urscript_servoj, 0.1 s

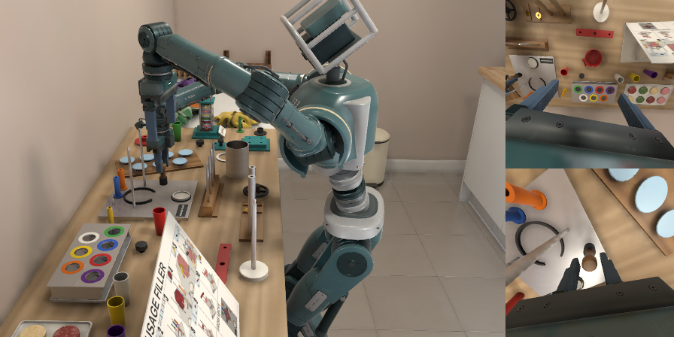R joints 94 8 -109 55 -75 78 49, 579 -61 81, -1 0 -100, -7 -100 0, 38. L joints -21 129 44 92 -52 103 -152, 400 338 389, 0 0 -100, 0 100 0, 110. Torso joints 407. Base. Camera -48 1399 826, 19 -88 -43, -98 -21 1
servoj([1.6471, 0.1417, -1.9019, 0.9630, -1.3124, 1.3623, 0.8518]) # right
rq_move(168) # right
servoj([-0.3673, 2.2525, 0.7619, 1.6051, -0.9125, 1.7929, -2.6490]) # left
rq_move(0) # left
set_torso([0.407])
set_base([0.000, 0.000, 0.0000])

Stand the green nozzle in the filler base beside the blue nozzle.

servoj([1.6607, 0.1451, -1.8967, 0.9692, -1.3074, 1.3744, 0.8537]) # right
servoj([-0.3667, 2.2520, 0.7618, 1.6060, -0.9126, 1.7930, -2.6486]) # left
